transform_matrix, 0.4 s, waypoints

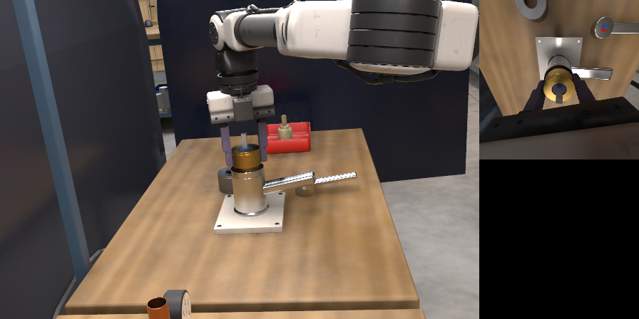R 757 -82 116, 0 0 -100, -96 -27 0, 51. Base. Camera 598 829 431, 17 -93 -33, -98 -15 -10
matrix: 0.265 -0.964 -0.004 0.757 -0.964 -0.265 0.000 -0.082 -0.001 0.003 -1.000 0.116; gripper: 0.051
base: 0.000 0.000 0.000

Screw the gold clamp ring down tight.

matrix: -0.424 -0.906 -0.003 0.758 -0.906 0.424 0.002 -0.082 -0.001 0.004 -1.000 0.116; gripper: 0.036
